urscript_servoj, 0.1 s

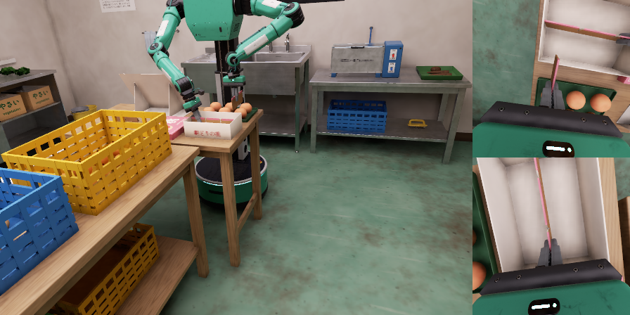R joints 56 -1 -86 48 -105 56 136, 626 116 858, -1 34 -94, 100 2 0, 2. L joints 77 52 -113 106 71 -62 62, 503 282 952, 0 0 -100, 1 -100 0, 2. Torso joints 849. Base. Camera 2125 919 1435, -84 -34 -43, -35 94 -7
servoj([0.9723, -0.0202, -1.4951, 0.8400, -1.8386, 0.9829, 2.3664]) # right
rq_move(250) # right
servoj([1.3505, 0.8993, -1.9673, 1.8520, 1.2397, -1.0775, 1.0763]) # left
rq_move(251) # left
set_torso([0.849])
set_base([0.000, 0.000, 0.0000])

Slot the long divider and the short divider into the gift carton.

servoj([0.9606, -0.0311, -1.4956, 0.8091, -1.8384, 0.9665, 2.3467]) # right
rq_move(255) # right
servoj([1.3537, 0.8231, -1.9409, 1.7282, 1.3052, -1.0817, 1.0108]) # left
rq_move(255) # left
set_base([0.000, 0.000, 0.0001])
